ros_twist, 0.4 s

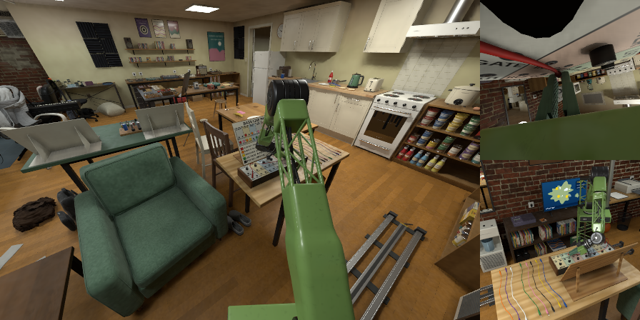R 935 -184 864, 6 -82 -57, 100 7 0, 9. Base. Head -2 35. Camera 28 192 1493, 82 -3 -57, -3 -100 0

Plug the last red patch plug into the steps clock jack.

twist: {linear: {x: 0.000, y: 0.000, z: 0.013}, angular: {x: 0.01, y: 0.00, z: -0.01}}
gripper: {position: 0.000}
cmd_vel: {linear: {x: 0.000, y: 0.000}, angular: {z: 0.000}}
head: {pan: 0.00, tilt: 0.00}
